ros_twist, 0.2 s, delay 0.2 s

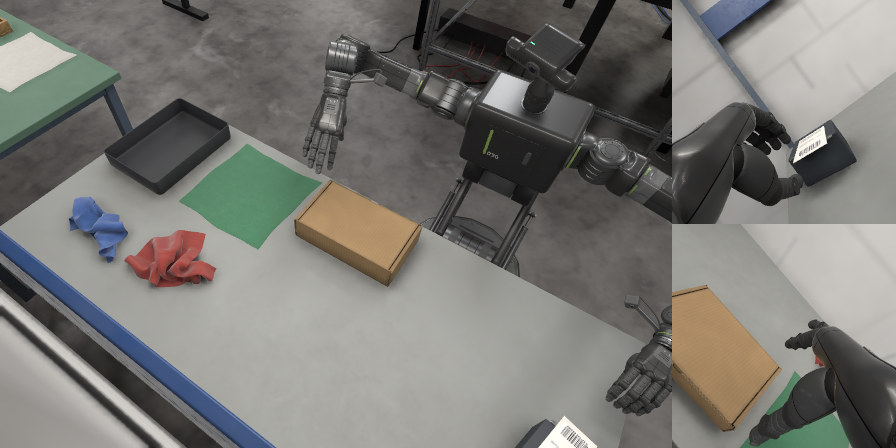R 465 -373 1072, 8 4 -100, 94 32 8, 96, tips 20 -13 123, 22 109 123, 4 154 102, -17 145 97, -38 123 85. L 625 423 958, 70 -20 -68, -66 18 -73, 40, tips 15 -19 124, 21 -74 125, 4 -75 125, -12 -75 122, -28 -77 109. Base. Camera 1171 70 1883, -51 -31 -80, -55 84 3

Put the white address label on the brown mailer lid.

right_twist: {linear: {x: 0.002, y: 0.000, z: -0.001}, angular: {x: 0.00, y: 0.00, z: 0.00}}
right_gripper: {position: 0.096}
right_thumb: {thumb_x: 0.000, thumb_y: 0.000, thumb_z: 0.000}
right_index: {index_x: 0.000, index_y: 0.000, index_z: 0.000}
right_middle: {middle_x: 0.000, middle_y: 0.000, middle_z: 0.000}
right_ring: {ring_x: 0.000, ring_y: 0.000, ring_z: 0.000}
right_little: {little_x: 0.000, little_y: 0.000, little_z: 0.000}
left_twist: {linear: {x: 0.015, y: -0.001, z: -0.013}, angular: {x: 0.01, y: -0.07, z: 0.00}}
left_gripper: {position: 0.040}
left_thumb: {thumb_x: 0.000, thumb_y: 0.000, thumb_z: 0.000}
left_index: {index_x: 0.000, index_y: 0.000, index_z: 0.000}
left_middle: {middle_x: 0.000, middle_y: 0.000, middle_z: 0.000}
left_ring: {ring_x: 0.000, ring_y: 0.000, ring_z: 0.000}
left_little: {little_x: 0.000, little_y: 0.000, little_z: 0.000}
cmd_vel: {linear: {x: 0.000, y: 0.000}, angular: {z: 0.00}}
